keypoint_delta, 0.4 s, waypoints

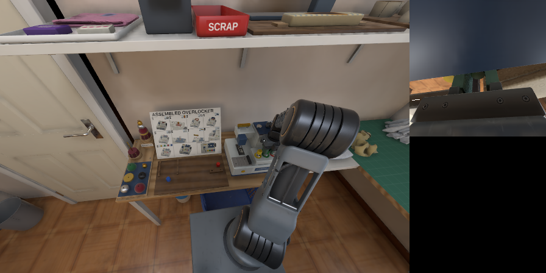R 332 577 438, 1 100 0, 99 -1 11, 23. Base. Camera 748, 0 73 68, 100 0 0

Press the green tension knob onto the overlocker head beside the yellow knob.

R500499500490500499510500501 B500500500
